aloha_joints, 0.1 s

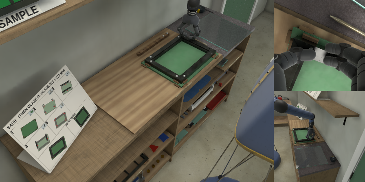R joints 97 68 -121 90 -65 2 -78, 696 -645 55, 1 0 -100, -98 -18 -1, 16, tips 0 -19 155, 15 20 160, -15 19 160. Torso joints 827. Base. Camera 162 823 1124, 37 -58 -73, -84 -54 0
[1.691, 1.182, -2.109, 1.577, -1.133, 0.032, -1.359, 0.10, 0.000, -0.019, 0.155, 0.015, 0.020, 0.160, -0.015, 0.019, 0.160, 0.827, 0.000, 0.000, 0.000]

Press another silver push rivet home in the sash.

[1.683, 1.178, -2.113, 1.570, -1.130, 0.034, -1.359, 0.14, 0.000, -0.024, 0.161, 0.015, 0.020, 0.160, -0.015, 0.020, 0.160, 0.826, 0.000, 0.000, 0.000]
